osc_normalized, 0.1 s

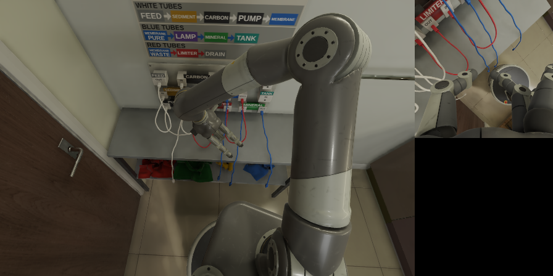R 442 323 1023, 30 -24 -92, -44 -89 9, 27, tips 0 -26 176, 30 125 157, 0 24 178, -30 122 159. Base. Head 22 60. Camera 2 182 1769, 47 19 -86, 37 -93 0

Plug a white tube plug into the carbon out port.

[-0.079, 0.024, -0.041, 0.016, 0.059, -0.099, 0.65, 0.000, 0.000, 0.000, 0.000, 0.000, 0.000, 0.000, 0.000, 0.000, 0.000, 0.000, 0.000, 0.000, 0.000, 0.000, 0.000, 0.000]
